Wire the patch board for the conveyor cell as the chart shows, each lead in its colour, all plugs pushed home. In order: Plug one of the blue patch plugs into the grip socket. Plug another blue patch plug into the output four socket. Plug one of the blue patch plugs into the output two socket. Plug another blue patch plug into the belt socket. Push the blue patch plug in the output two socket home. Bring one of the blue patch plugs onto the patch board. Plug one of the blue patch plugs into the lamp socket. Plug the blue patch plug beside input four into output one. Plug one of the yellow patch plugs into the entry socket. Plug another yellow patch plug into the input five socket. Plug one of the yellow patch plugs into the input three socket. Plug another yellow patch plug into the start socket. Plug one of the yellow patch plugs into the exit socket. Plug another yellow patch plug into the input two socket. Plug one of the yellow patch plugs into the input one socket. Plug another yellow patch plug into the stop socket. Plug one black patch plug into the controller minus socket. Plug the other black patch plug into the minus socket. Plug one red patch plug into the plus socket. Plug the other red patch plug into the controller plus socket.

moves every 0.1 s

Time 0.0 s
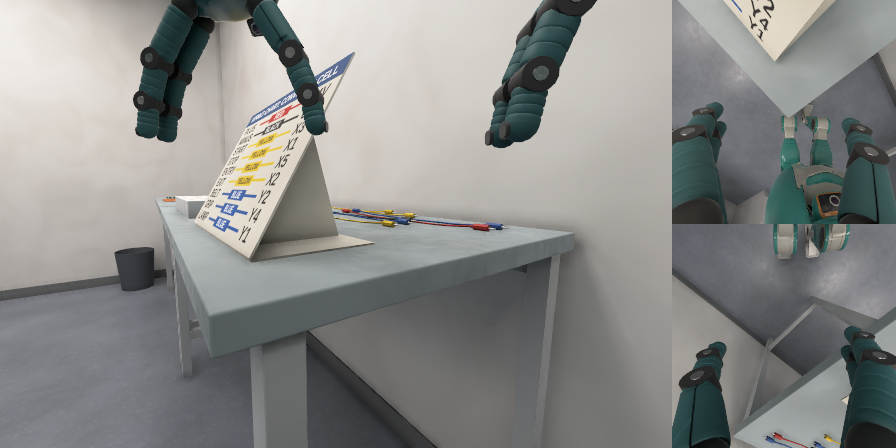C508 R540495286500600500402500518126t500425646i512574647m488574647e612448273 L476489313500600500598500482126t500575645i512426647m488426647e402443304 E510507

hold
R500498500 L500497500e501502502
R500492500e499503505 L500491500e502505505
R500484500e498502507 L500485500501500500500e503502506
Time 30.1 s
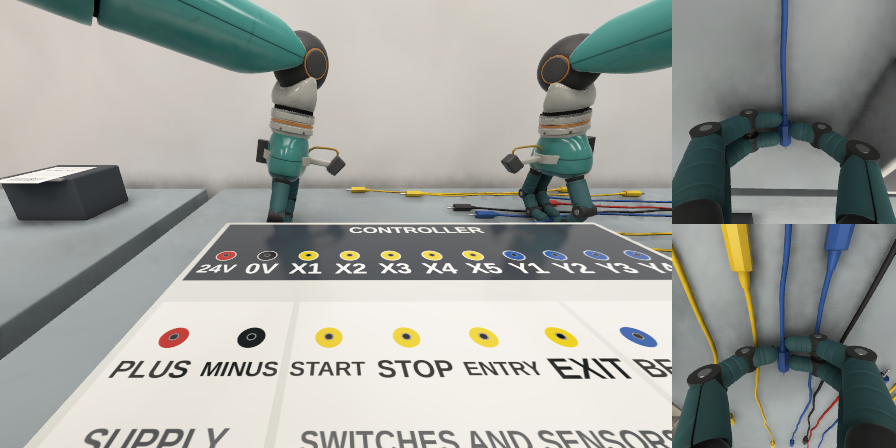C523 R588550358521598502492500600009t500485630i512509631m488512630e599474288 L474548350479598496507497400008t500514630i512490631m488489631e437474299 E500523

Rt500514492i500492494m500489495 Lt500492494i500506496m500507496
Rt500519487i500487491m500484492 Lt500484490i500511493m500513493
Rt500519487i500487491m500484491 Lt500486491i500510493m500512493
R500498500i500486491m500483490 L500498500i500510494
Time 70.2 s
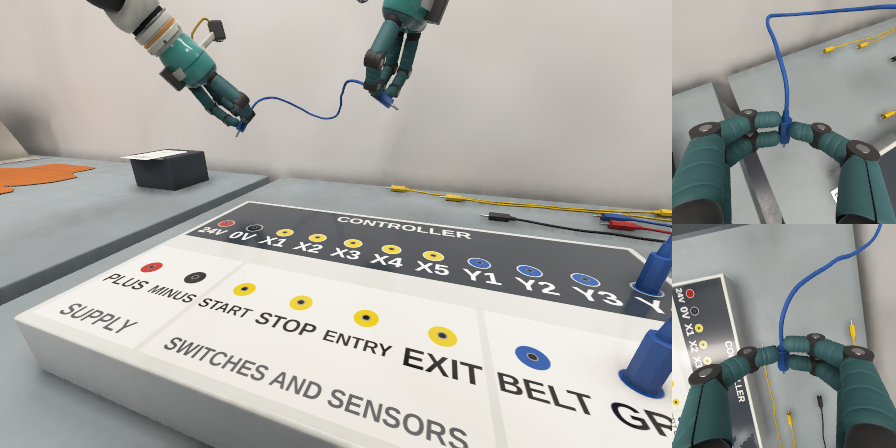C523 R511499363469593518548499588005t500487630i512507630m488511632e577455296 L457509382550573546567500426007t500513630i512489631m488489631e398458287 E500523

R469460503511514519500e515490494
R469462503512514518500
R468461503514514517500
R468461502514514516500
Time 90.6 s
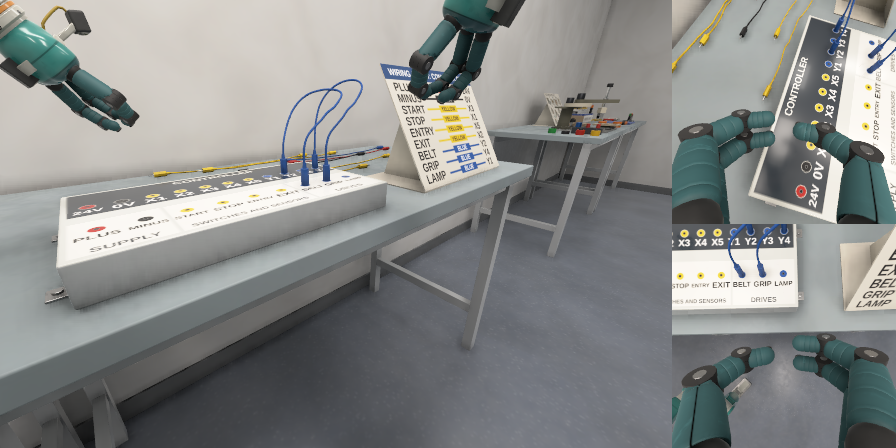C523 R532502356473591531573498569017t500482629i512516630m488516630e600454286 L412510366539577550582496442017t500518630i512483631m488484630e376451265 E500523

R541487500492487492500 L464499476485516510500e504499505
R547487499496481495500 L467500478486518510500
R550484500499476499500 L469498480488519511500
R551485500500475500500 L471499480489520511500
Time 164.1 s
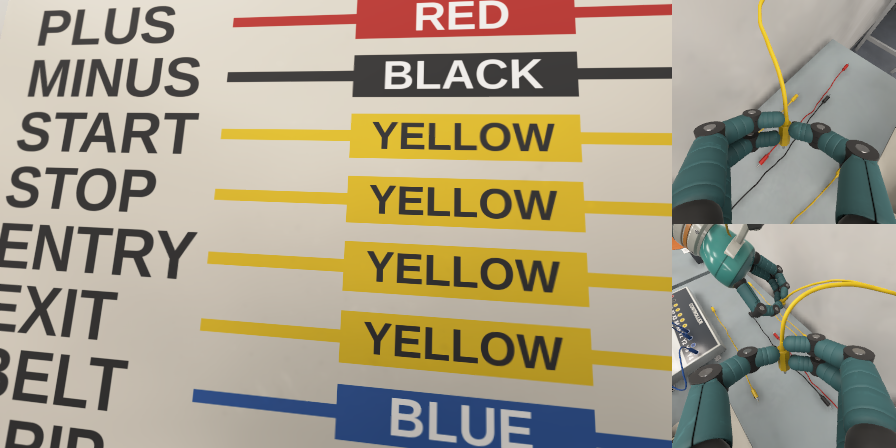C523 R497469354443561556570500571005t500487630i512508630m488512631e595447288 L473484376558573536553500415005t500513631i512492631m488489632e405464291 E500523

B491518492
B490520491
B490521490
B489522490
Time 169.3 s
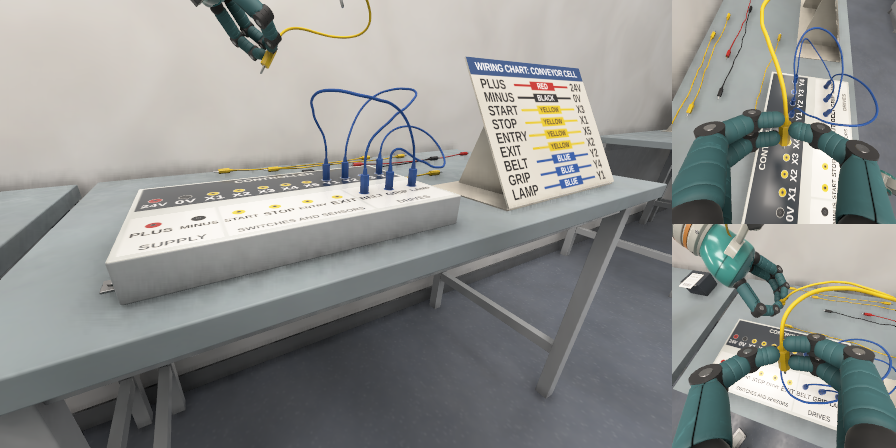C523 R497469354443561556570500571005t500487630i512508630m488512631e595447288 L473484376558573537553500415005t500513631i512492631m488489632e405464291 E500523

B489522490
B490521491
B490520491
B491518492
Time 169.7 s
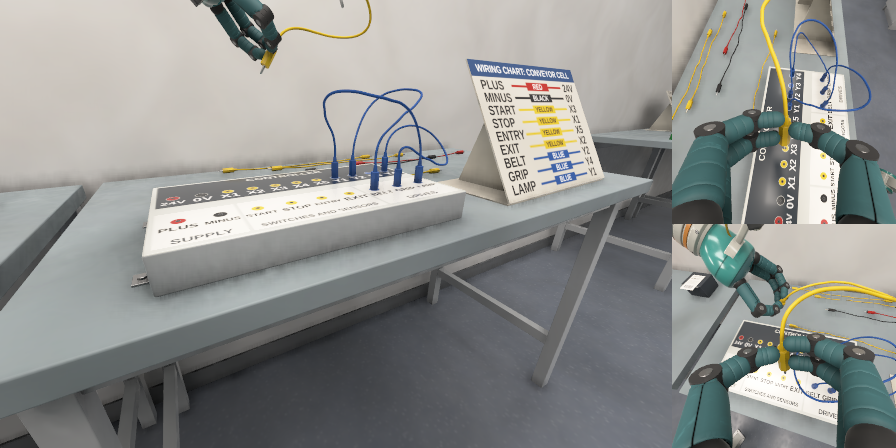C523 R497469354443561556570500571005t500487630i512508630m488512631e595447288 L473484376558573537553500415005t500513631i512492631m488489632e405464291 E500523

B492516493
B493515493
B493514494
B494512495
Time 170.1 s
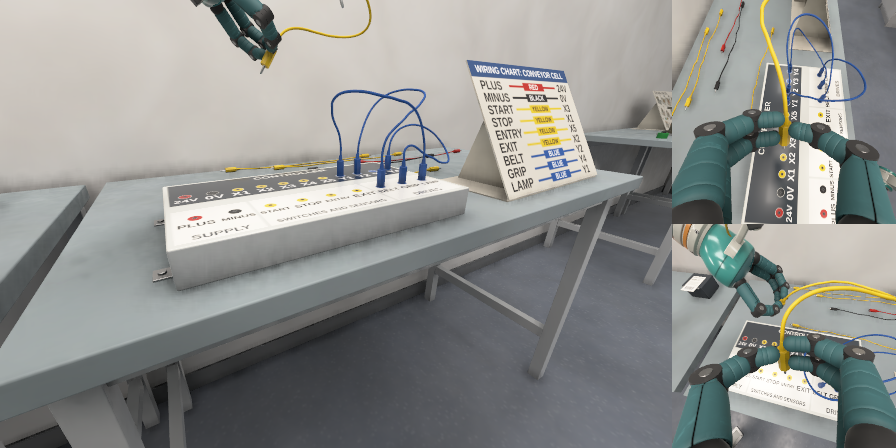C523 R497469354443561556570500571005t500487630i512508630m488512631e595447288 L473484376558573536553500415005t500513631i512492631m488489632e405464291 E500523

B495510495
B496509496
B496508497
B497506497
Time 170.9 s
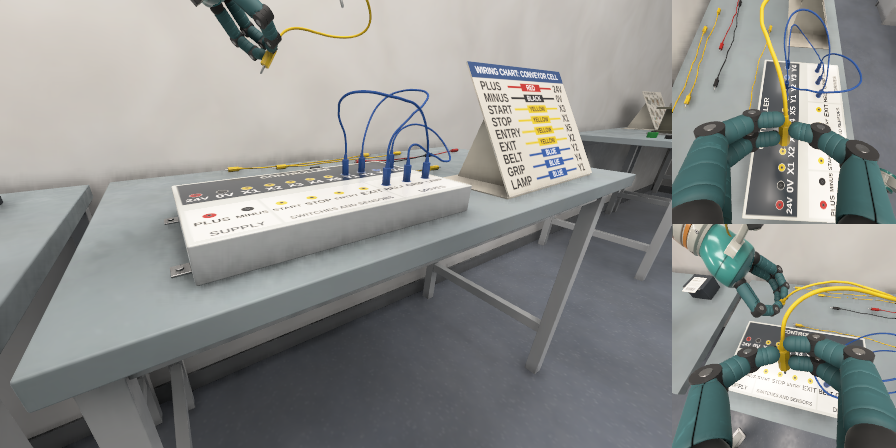C523 R497469354443561556570500571005t500487630i512508630m488512631e595447288 L473484376558573537553500415005t500513631i512492631m488489632e405464291 E500523

hold
hold
R502515501502500502500 L505510502503500496500
R503531503505500505500 L510521505506500491500
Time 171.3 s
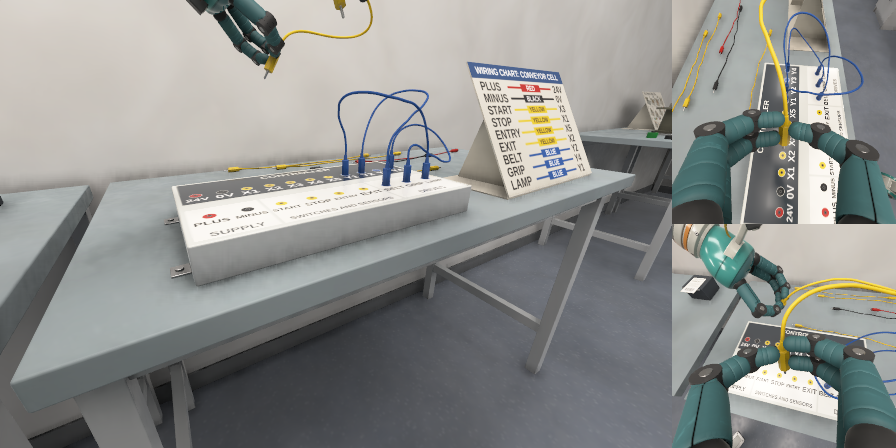C523 R497474354442558557570500571005t500487630i512508630m488512631e596449288 L474487377561569539553500415005t500513631i512492631m488489632e404466291 E500523

R504544504507500507500 L514530508508500488500
R505548504508500508500 L517532509510500486500
R506551504509500508500 L517535508510500485500
R505552504509499509500 L517534508511500485500
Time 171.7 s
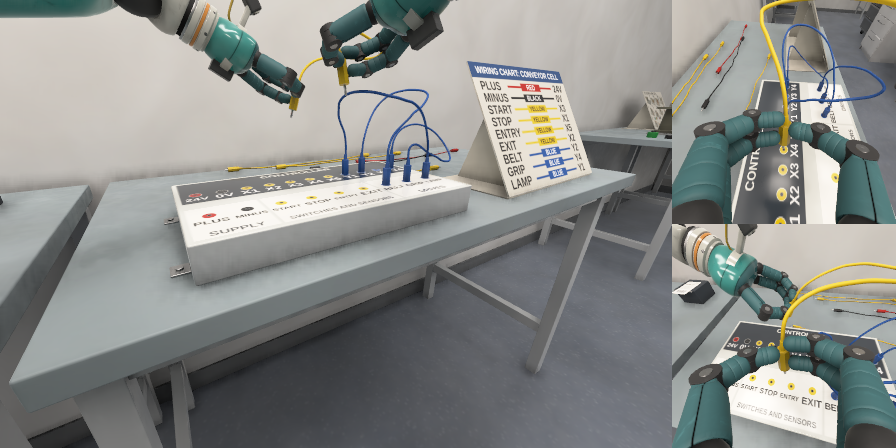C523 R499495356436543563570500572005t500487630i512507630m488511631e603466286 L482501381573549547553501415005t500513630i512492631m488489632e402482289 E500523

R504552504509499509500e508558491 L517535509511500485500
R505551505509500508500e504560488 L516535510510499485500
R502545506507500507500 L516533510508499488500
R498538507505500505500 L515530509506499492500
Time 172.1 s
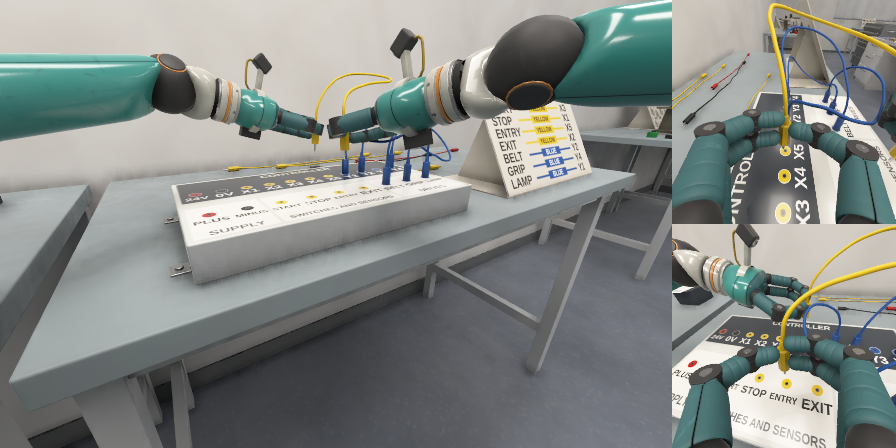C523 R500516358431529566569500572005t500487630i512507630m488511631e604491281 L490515385581527553554502416005t500513630i512493631m488489632e410502286 E500523

R495528508 L513523508504500495500
R493519508502501501500 L510517506
R495509505 L506509503
hold
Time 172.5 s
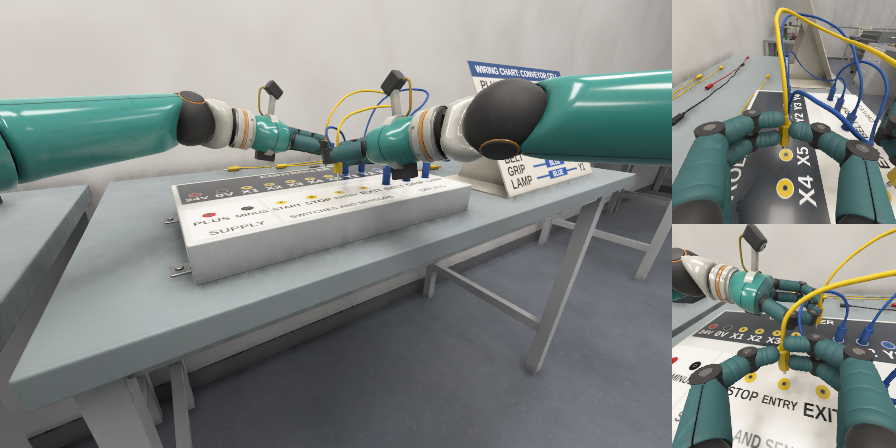C523 R498523361431526567570499572005t500487630i512507630m488511631e600502280 L494522388582523553554503416005t500513630i512493631m488489632e418508286 E500523

L500500500500499500500
L500500500
hold
hold
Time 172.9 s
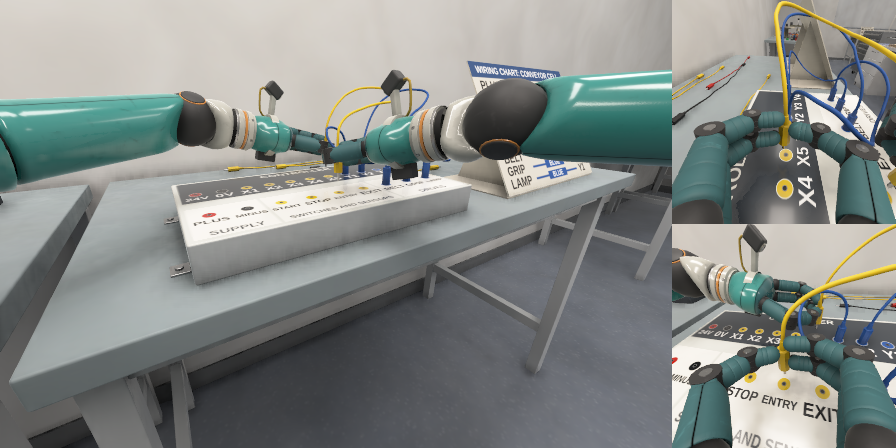C523 R498523361431526568570499572005t500487630i512507630m488511631e600502280 L494522388581523554555503416005t500513630i512493631m488489632e418508286 E500523

hold
L500499500
R500499500 L500498500
hold
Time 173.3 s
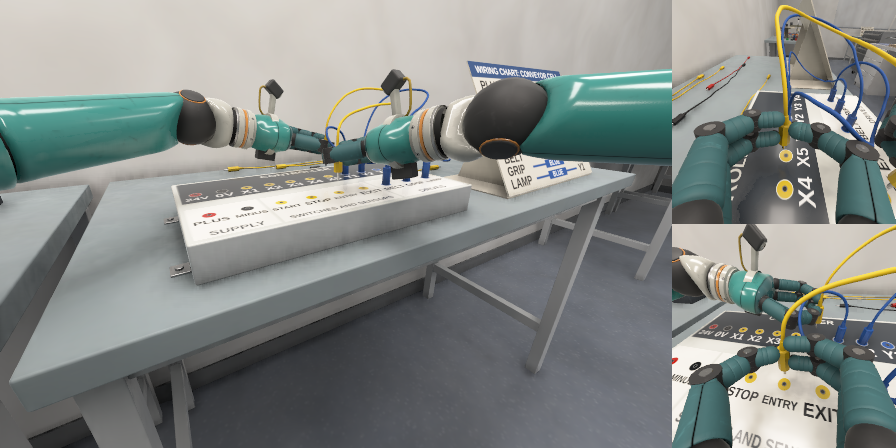C523 R498523361431526568570499572005t500487630i512507630m488511631e600502280 L494521388581523554554503416005t500513630i512493631m488489632e418508286 E500523

hold
hold
R501503499 L500506499499500499500
R501506497501500499500 L501511497
R501507496 L502512498499500499500
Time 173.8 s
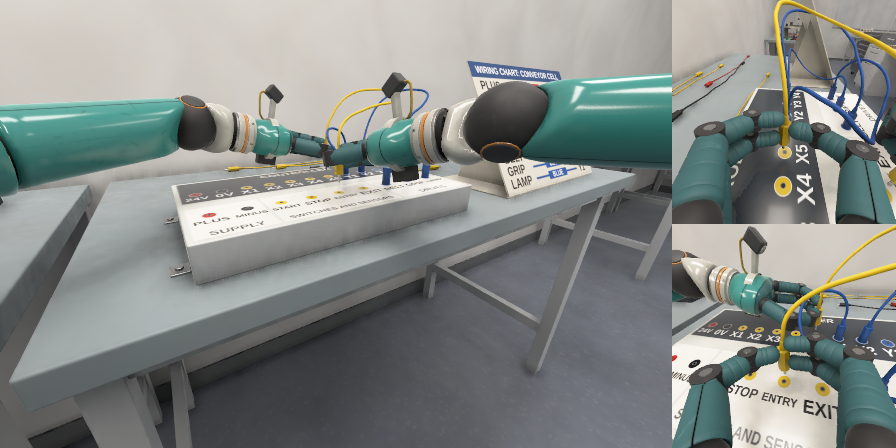C523 R498524360431526568570499572005t500487630i512507630m488511631e600503279 L494524387581523553554502416005t500513630i512493631m488489632e418510285 E500523

R501506497502500500500 L503509501
R499508499 L503507501
R498509501 L502504501
R498506502 L499502501
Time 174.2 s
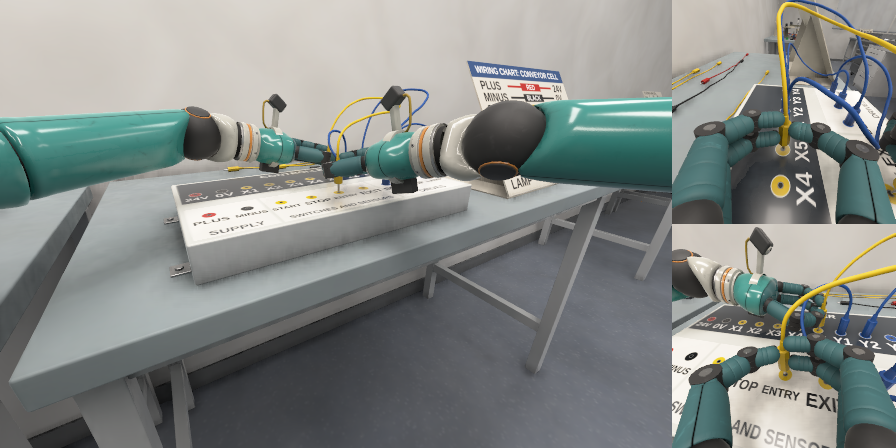C523 R498527359431525568570497572005t500487630i512507630m488511631e599507278 L495526387582523553554501416005t500513630i512492631m488489632e421511286 E500523

R499504501 L499503500
R500503500
R500504500
hold
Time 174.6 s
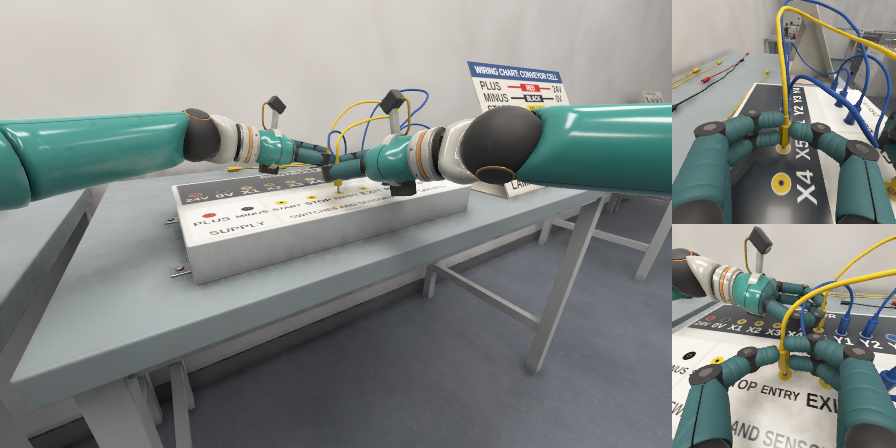C523 R498528360431525568570497572005t500487630i512507630m488512631e599508278 L495527387581523553554501416005t500513630i512493631m488489632e421511286 E500523

hold
R500498500
R500491500
R499487500
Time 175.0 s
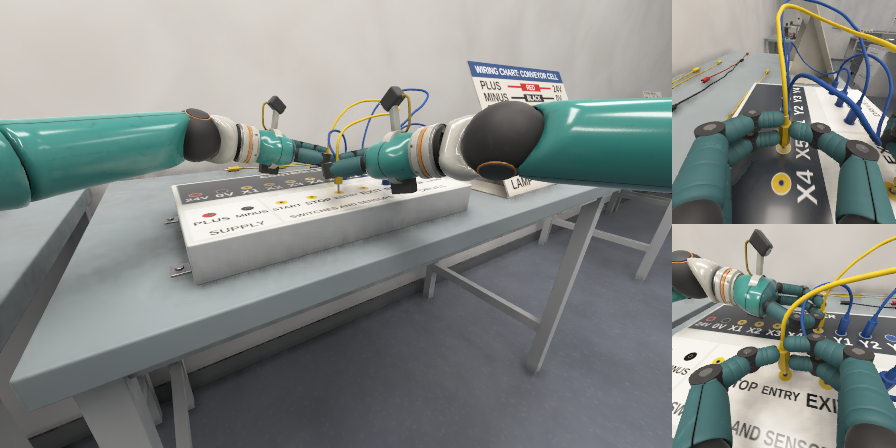C523 R498526359431525568570497572005t500487630i512507630m488511631e600506278 L495527387582523553554501416005t500513630i512493631m488489632e421511285 E500523

R500489500e503488504
R501494501e502490503
Re501496501
hold
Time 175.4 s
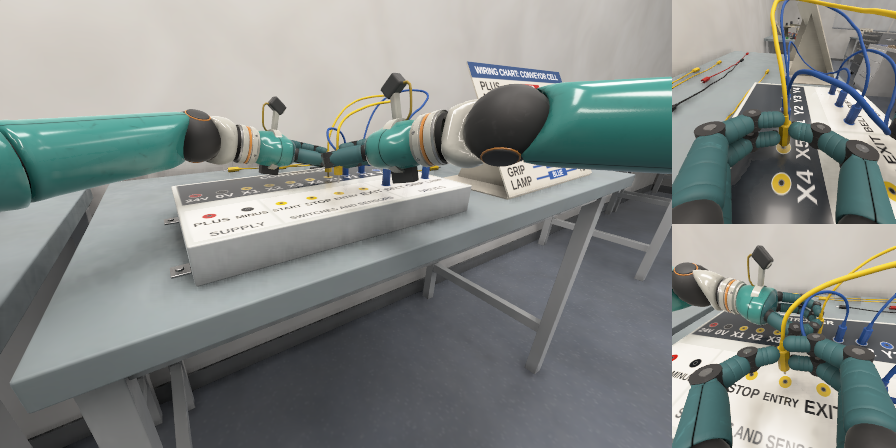C523 R498523360431525568570497572005t500487630i512507630m488511631e600503279 L495527387581523553554501416005t500513630i512493631m488489632e421511285 E500523

R500500500
hold
hold
hold
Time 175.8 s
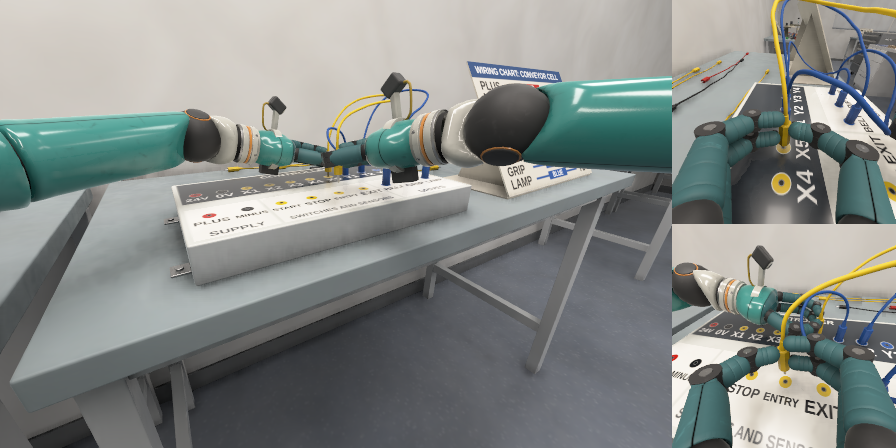C523 R498523360431525568570497572005t500487630i512507630m488511631e600503279 L495527387581523553554501416005t500513630i512493631m488489632e421511285 E500523

hold
hold
hold
R501502500
R501504499
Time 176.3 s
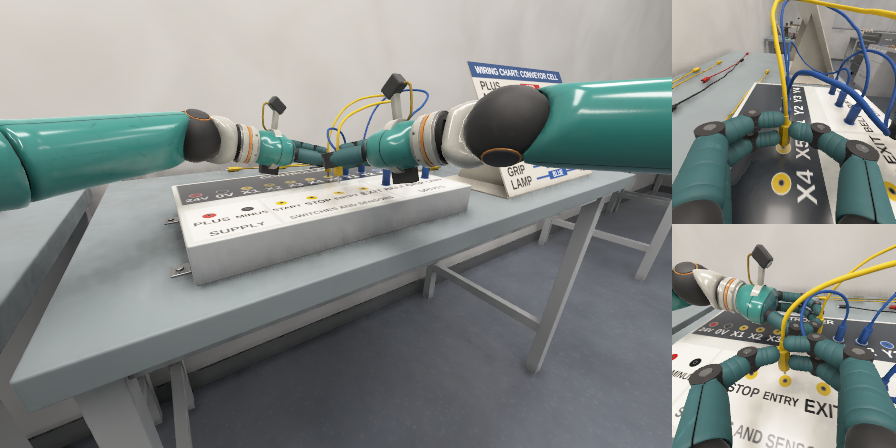C523 R498524359431525568570497572005t500487630i512507630m488511631e600503279 L495527387581523553554501416005t500513630i512493631m488489632e421511285 E500523

R502505498
R502505498
R501505499
R499504501
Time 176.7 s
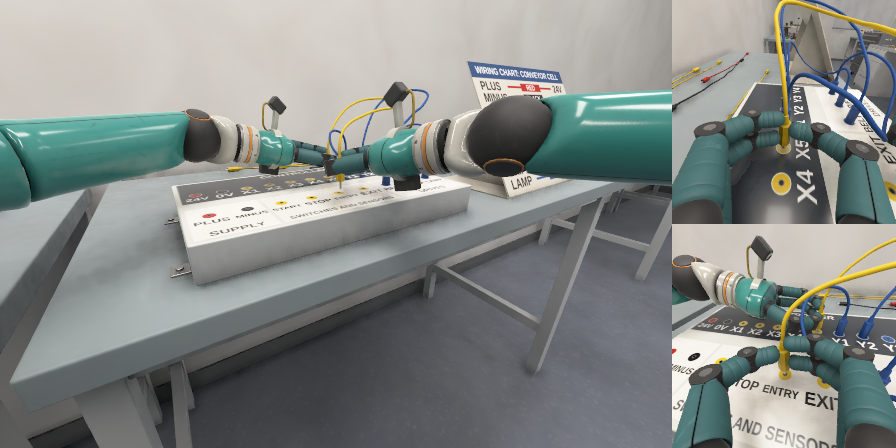C523 R499526359431525568570497572005t500487630i512507630m488511631e601505278 L495527387581523553554501416005t500513630i512493631m488489632e421511285 E500523

R498503502
R499503502
R499504501
R499504501
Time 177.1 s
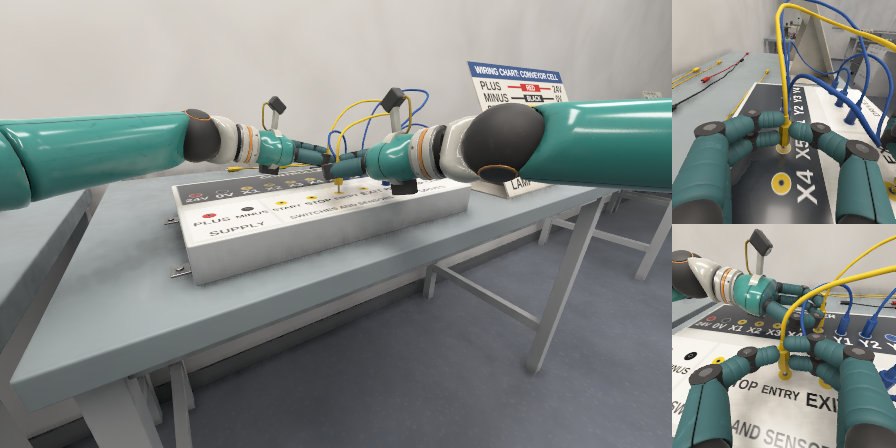C523 R498528359431525568570497572005t500487630i512507630m488511631e600506278 L495527387581523553554501416005t500513630i512493631m488489632e421511285 E500523

R499503502
R498503502
R500500500
hold
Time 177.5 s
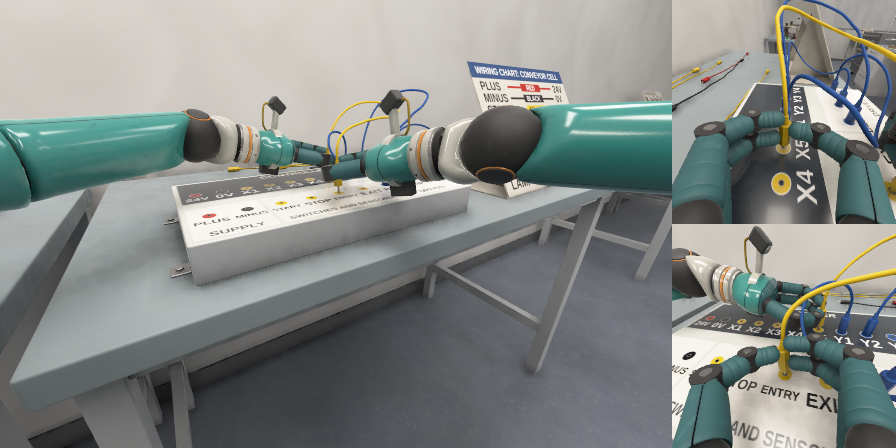C523 R498528360431525568570497572005t500487630i512507630m488511631e599506278 L495527387581523553554501416005t500513630i512493631m488489632e421511285 E500523

hold
hold
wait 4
R501501500500500501500 L500502500
R501503500 L500503500
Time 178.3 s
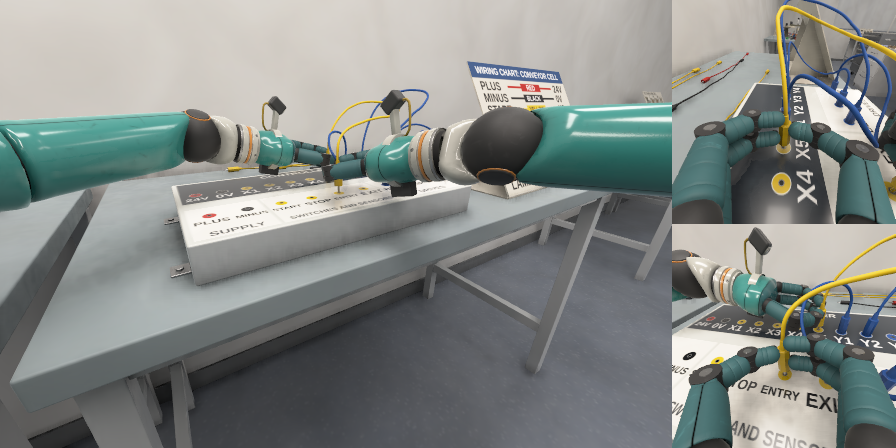C523 R498528360431524568570498572005t500487630i512507630m488511631e599507278 L495527387582523553554501416005t500513630i512493631m488489632e421511285 E500523

R501505500 L500504500
R501506500 L500505500
R501508500 L500506500
R501510500499500500500 L500508500
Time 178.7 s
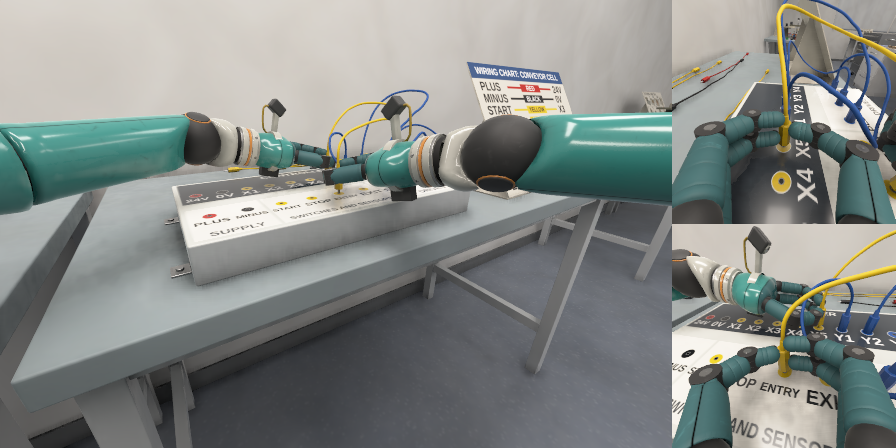C523 R498530360431524568570498572005t500487630i512507630m488511631e599508277 L495528387582523553555501416005t500513630i512493631m488489632e421512285 E500523

R500510500 L500509500
R501510500 L500509500
R501512500 L500511501
R501514501 L500513501
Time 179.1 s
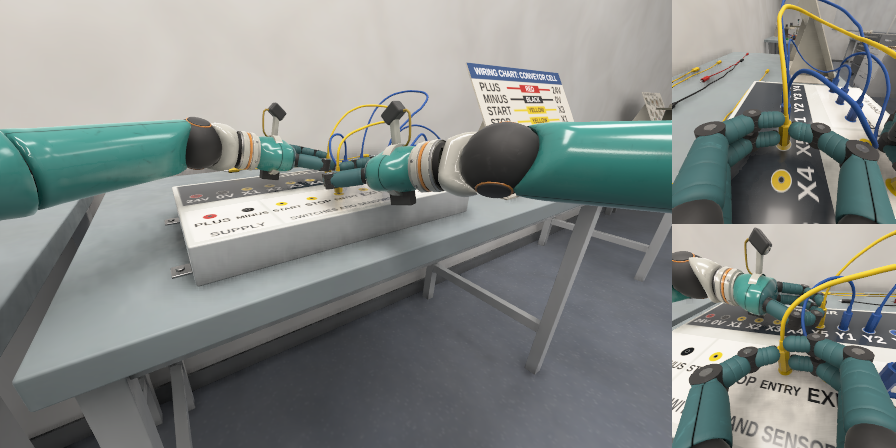C523 R498530360430523568569498572005t500487630i512507630m488512631e599510277 L495529388582522553554501416005t500513630i512493631m488489632e422512286 E500523

R501515501 L500514500
hold
R500501502500500500500 L500502502500500500500
R500501501499500500500 L500502501499500501500
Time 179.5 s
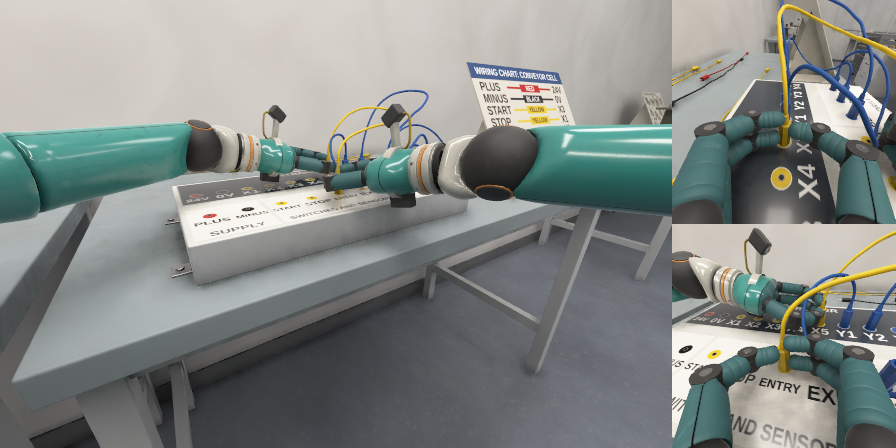C523 R498531360430523568569498572005t500487630i512507630m488512631e598510277 L495530387582522553554501416005t500513630i512493631m488489632e423513285 E500523

hold
L500502501500500500500
hold
hold
L500501501
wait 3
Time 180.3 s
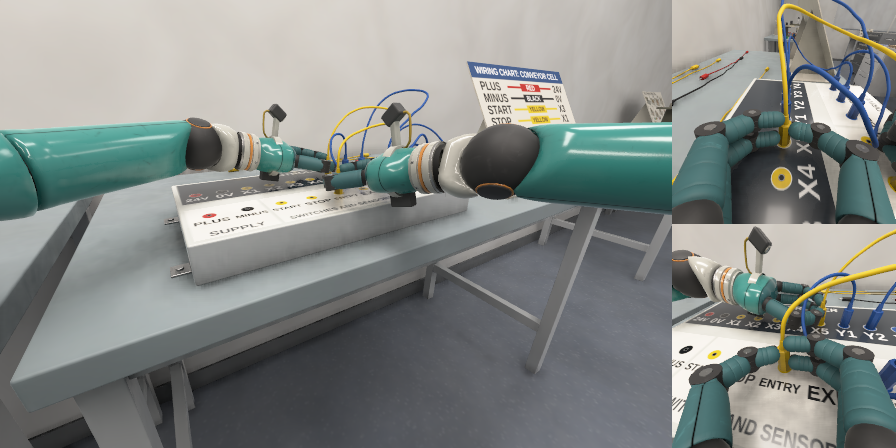C523 R498531359430524568569499572005t500487630i512507630m488512631e599510277 L495530387582523553554501416005t500513630i512493631m488489632e422512285 E500523

R500502501t500520486i500485491m500482489 Li500515490
R500501501t500517488i500489493m500485491 Lt500483487i500512491m500516490
Rt500507494i500498497m500494495 Lt500492494i500503496m500506495
Rt500497499i500507500m500503499 Lt500502499i500493499m500497498
Rt500495500i500509501m500505499 L500501500t500505500i500491500m500494499
Rt500494501i500509502m500506500 Lt500505500i500490501m500494500
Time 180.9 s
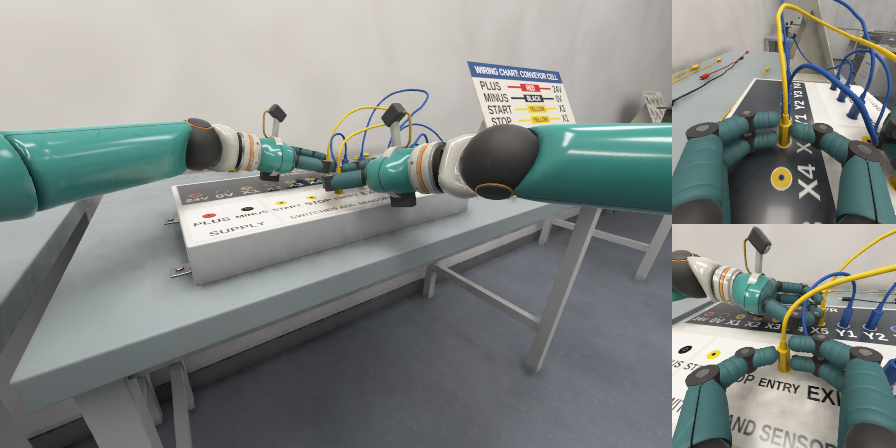C523 R498531360430524568569499572013t500484629i512514630m488514630e599510277 L495530387581523553555501416013t500516630i512487630m488486630e422512285 E500523

Rt500495501i500505501 Lt500504500i500494501
Rt500499500i500502500m500501500 Lt500501499i500498500m500499500
hold
Li500501500
R500500500 L500500500
Lt500500501
R501499499
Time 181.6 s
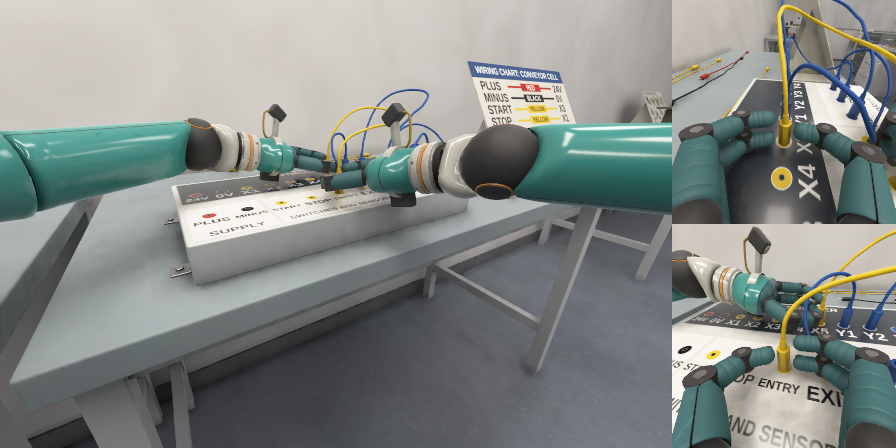C523 R498531360430524568569498572017t500482630i512517631m488516630e599510277 L495530387582523553554501416017t500518629i512483631m488483631e422512285 E500523

L499500499
R502500498 L498499499
R504500496 L495500497
R507499493 L491499495
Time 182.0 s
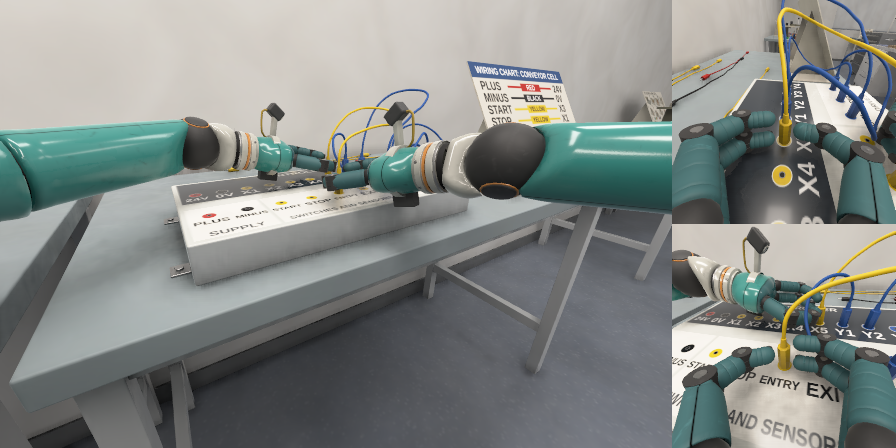C523 R499531358430524568569499572017t500482630i512517631m488516630e600510276 L494530387581523553555501416017t500518630i512484631m488483631e421513284 E500523

R511497489 L487497491
R514494486 L483494489
R518485483 L481486487
R520473480 L480477486
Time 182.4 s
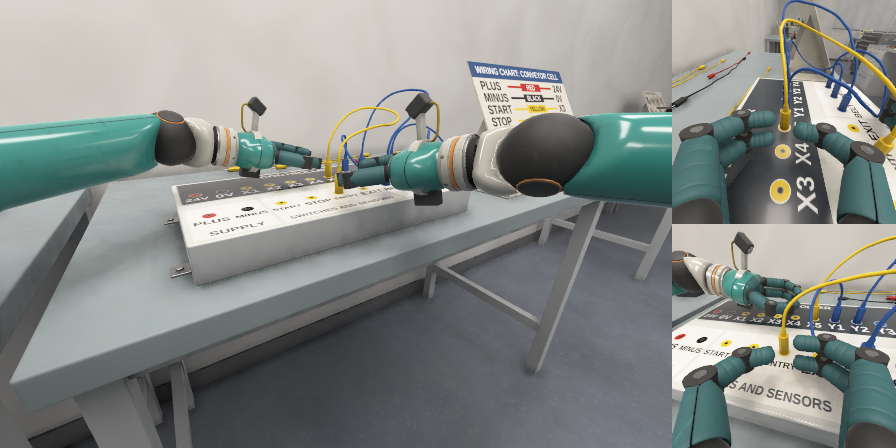C523 R505527352430524568570498572017t500482630i512517631m488516630e607508271 L486526382581523554555501416017t500518630i512484631m488483631e411513280 E500523

R520466481498500498500 L478472489499500502500
R518464484495500495500e525447501 L477472495498498503500
R517466490491500491500e518434507 L476476505497496505500
R516472494487500486500e509430509 L475485515495493508500
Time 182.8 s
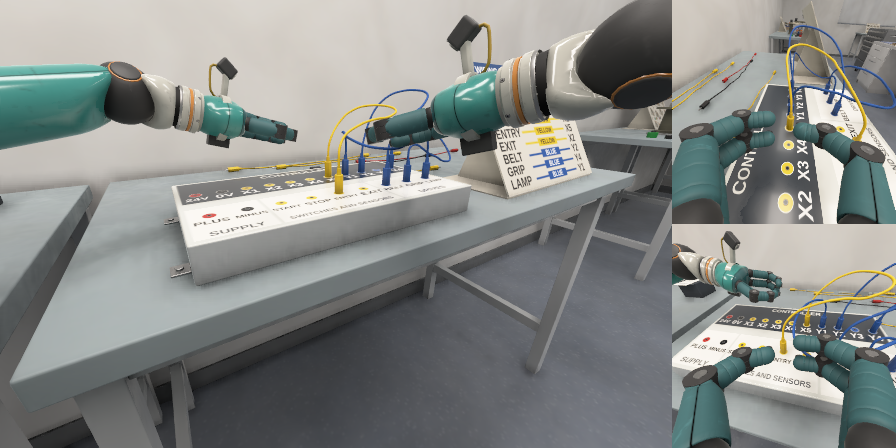C523 R514512346433534566570498572017t500482630i512517631m488516630e618487271 L476515380578528556558501418017t500518630i512484631m488483631e399505279 E500523

R515475496484500483500e501430509 L473490523493492511500
R515476497482500483500 L471494527491491512500
R515477498481500482500 L471496529491491513500
R515477497481500482500 L471497528491492514500
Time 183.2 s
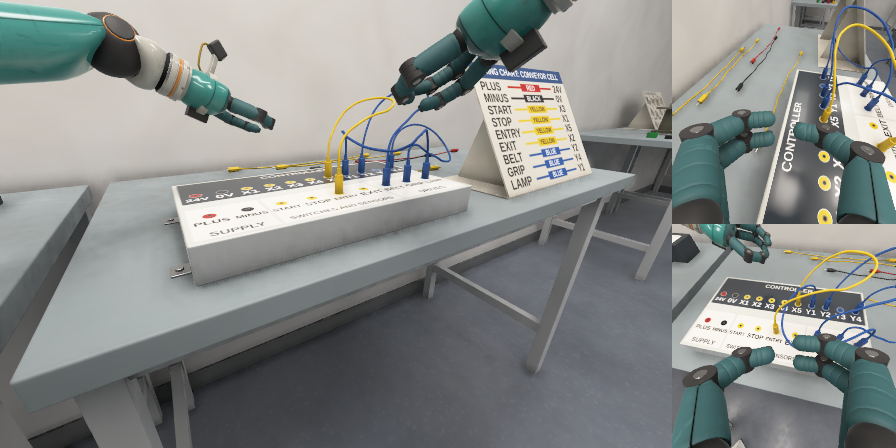C523 R522502344447565554570498571017t500482630i512517631m488516630e616461274 L463512392564548560568503426017t500518630i512484631m488483631e400491285 E500523

R514476496481500482500 L471498521490494514500
R514476497481500481500 L473498509490496514500
R514475497482498482500 L474497495490499514500
R515475497485495484500 L475497481490501514500e488477497
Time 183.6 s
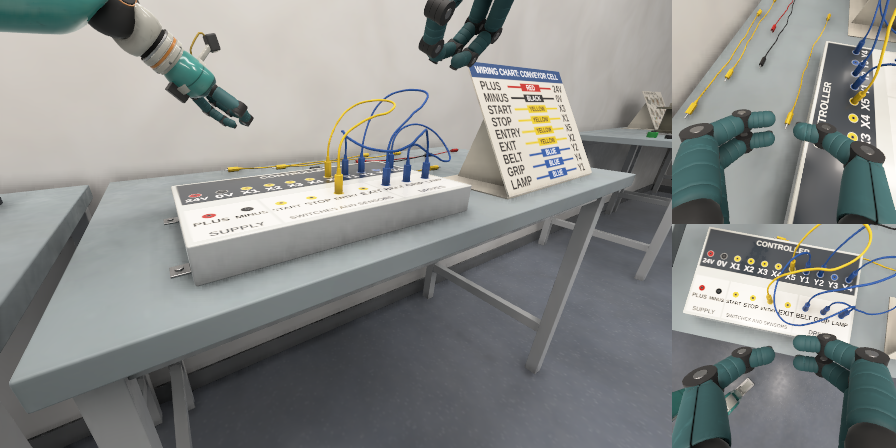C523 R529492343468589532569498573017t500482630i512517631m488516630e607449280 L450511395548568555571507430017t500518630i512484631m488483631e405480290 E500523

R517475497489489488500 L477497470491503514500
R520473496494482493500 L478497464491506515500
R521472496498477497500 L479498461491509515500
R523471497500474499500 L480498460491511515500
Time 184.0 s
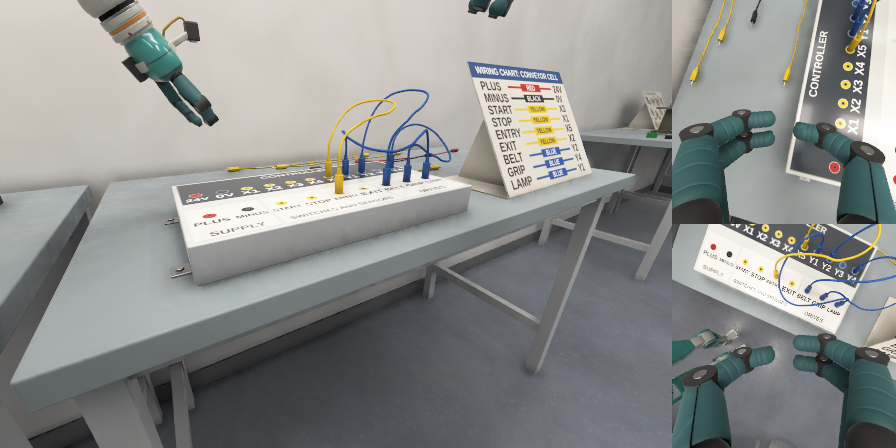C523 R538480341473595516548499588017t500482630i512517631m488516630e604445281 L440510380535584542563512423017t500518630i512484631m488483631e395472285 E500523

R523471496500472499500 L479498461492513515500
R522470496500472499500 L479497462493514515500
R520473497500474500500e494487499 L481498464494514514500
R517478497500478500500e494487499 L484499469495513512500e487488489
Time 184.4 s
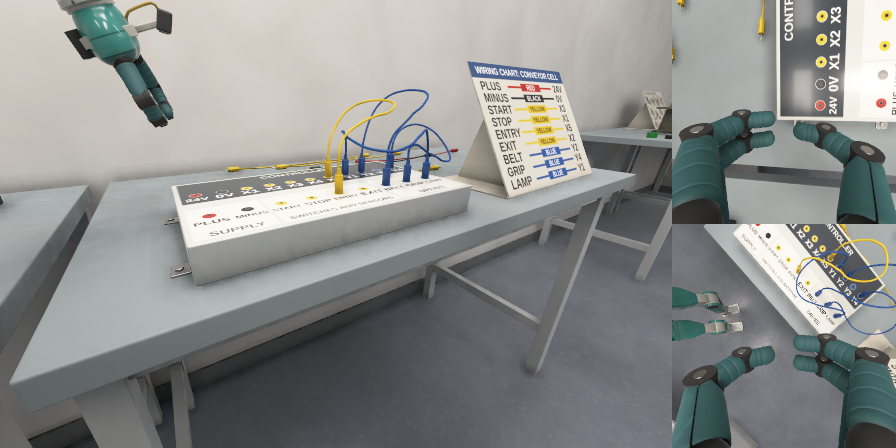C523 R547467339469595504509499600017t500482630i512517631m488516630e603441280 L430510363521594527544516412017t500518630i512484631m488483631e387467279 E500523

R512484498500485500500 L489499479496510509500
R505493499500493500500 L496499491
L500501498
hold
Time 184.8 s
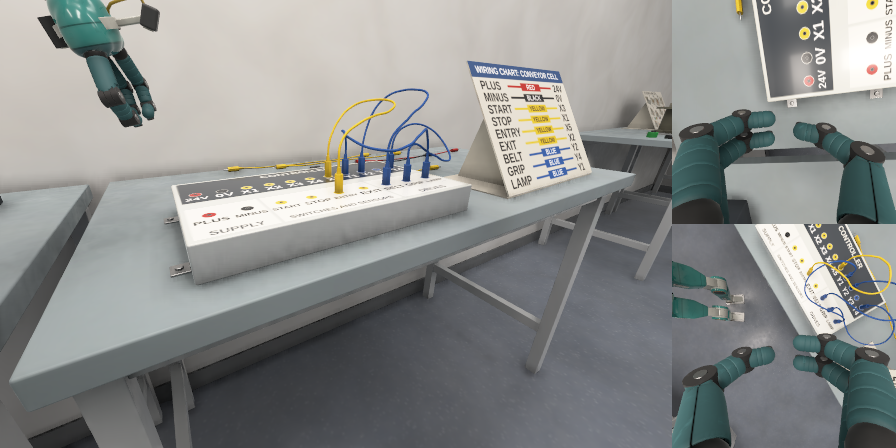C523 R550463338469595499494499600017t500482630i512517631m488516630e602439280 L427510357515596522535516408017t500518630i512484631m488483631e384465277 E500523

hold
hold
hold
B503498501
B507495502
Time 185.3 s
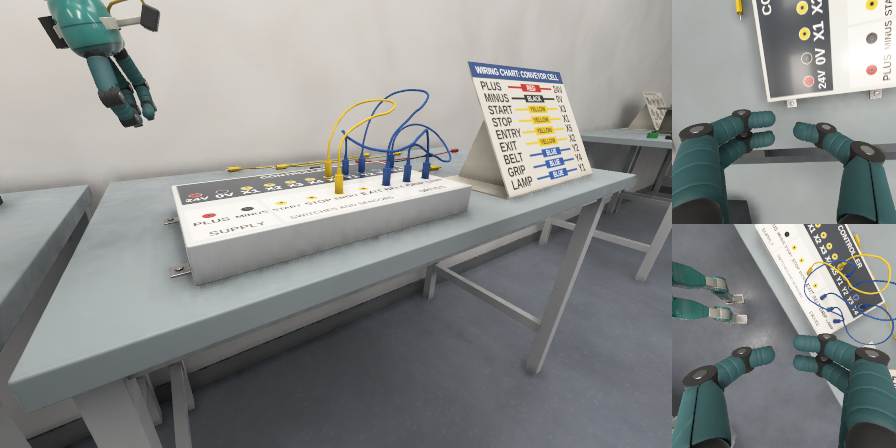C523 R550462338469595500495499600017t500482630i512517631m488516630e602439280 L427509357516596522535516408017t500518630i512484631m488483631e385465278 E500523

R501501502 B513491503
B518486504
B523482506
B528480507
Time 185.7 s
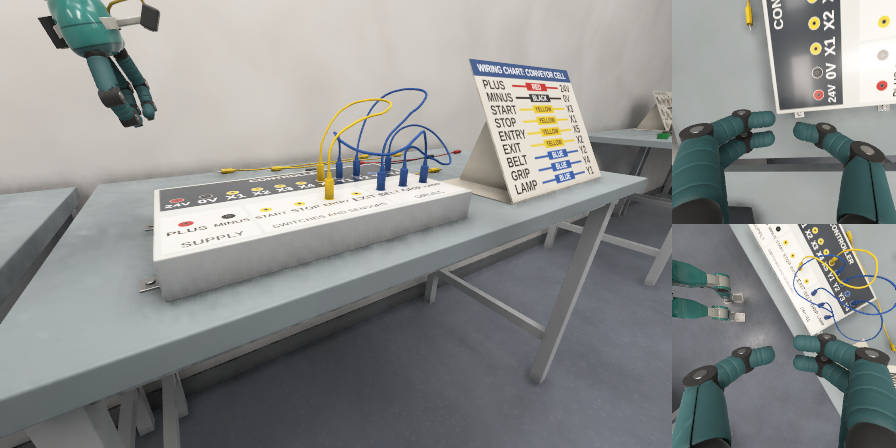C523 R550463338469595500495499600017t500482630i512517631m488516630e601439279 L427509357516596522535516408017t500518630i512484631m488483631e384465277 E500523

B533477508
B537474509
B540471510
B543469511
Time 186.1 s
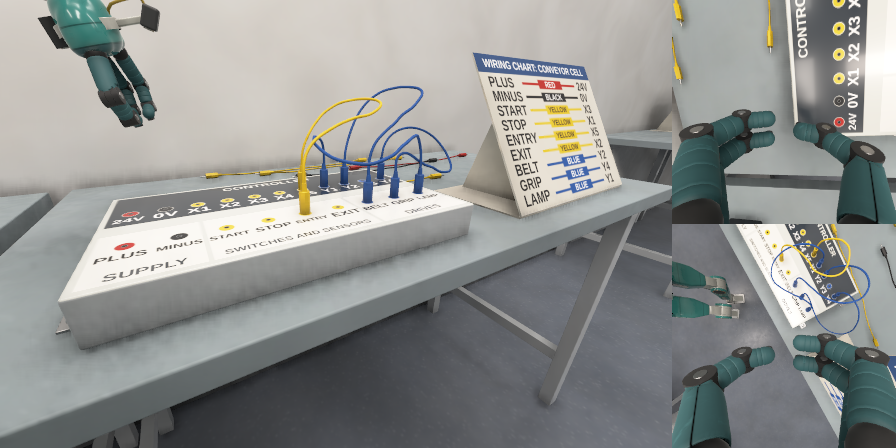C523 R550463338469595500495499600017t500482630i512517631m488516630e600439277 L427510357516596522535516408017t500518630i512484631m488483631e383465276 E500523

B545467511
B548466512
B550465512
B551463512
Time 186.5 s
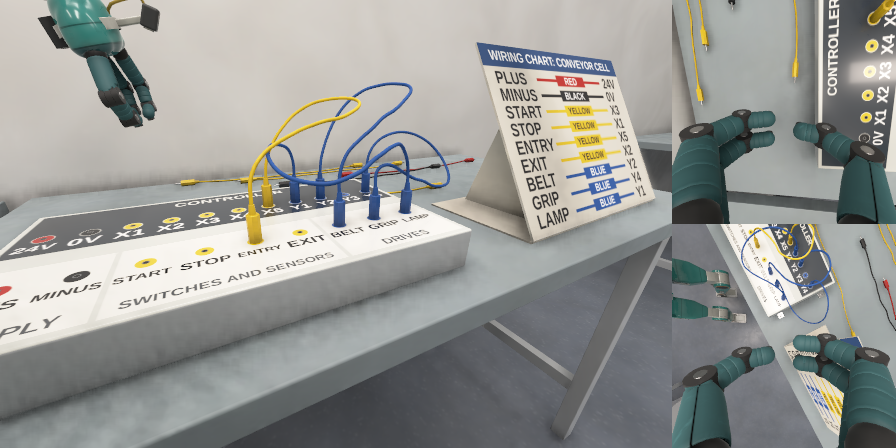C523 R550463338469595500495499600017t500482630i512517631m488516630e600439277 L427510357516596522535516408017t500518630i512484631m488483631e383465275 E500523

B551463513
B552463513
B551464513
B550464512
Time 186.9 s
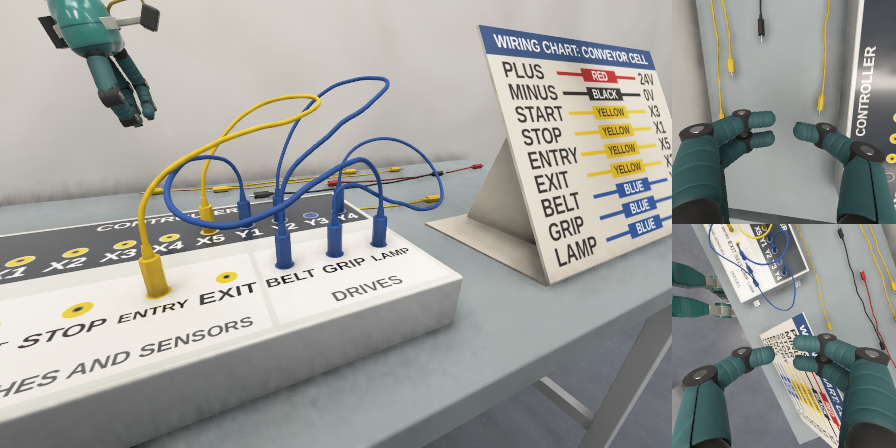C523 R550463338469595500495499600017t500482630i512517631m488516630e600439277 L427510357515596522535516408017t500518630i512484631m488483631e383465275 E500523

B548465512
B546467511
B543469511
B540471510
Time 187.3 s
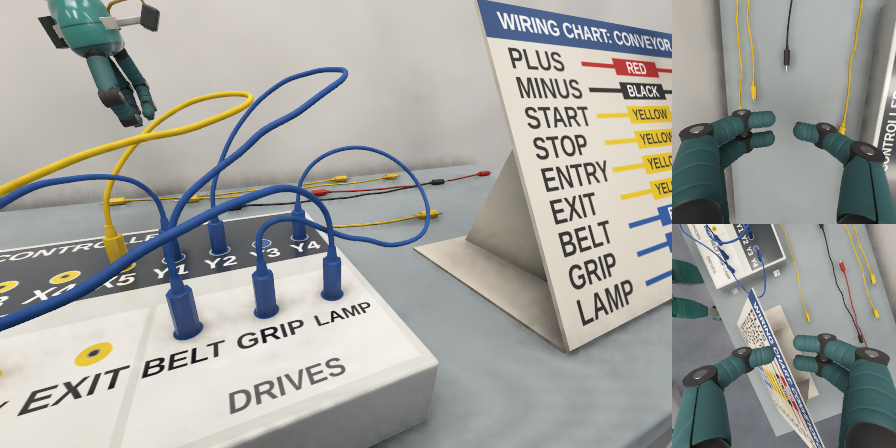C523 R550463338469595500495499600017t500482630i512517631m488516630e600439277 L427510357515596522535515408017t500518630i512484631m488483631e383465276 E500523

B537474509
B533477508
B528479507
B524482506
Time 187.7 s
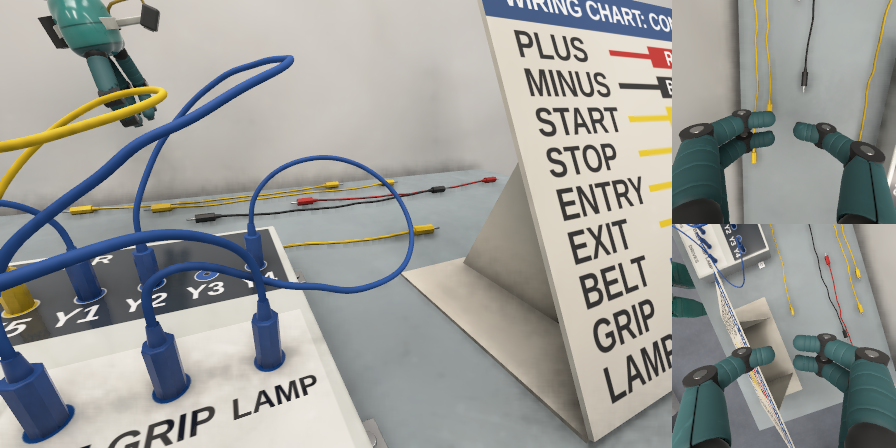C523 R550463338469595499495499600017t500482630i512517631m488516630e601439278 L427510357515596522535515408017t500518630i512484631m488483631e384465276 E500523

B519486505
B513491503
B508494502
hold
